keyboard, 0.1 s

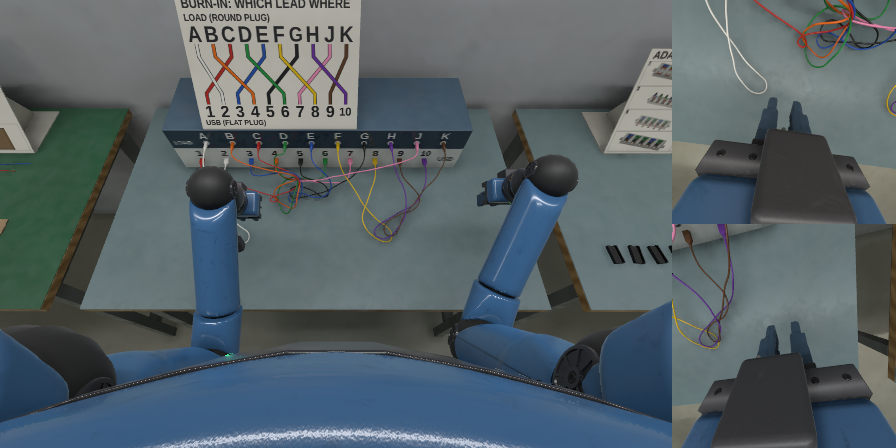R 367 642 407, 0 93 38, 100 0 0, 21. L -206 641 367, 0 95 32, 100 0 1, 21. Base. Head 0 62. Camera 803, 0 88 47, 100 0 0

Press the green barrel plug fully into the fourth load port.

esc
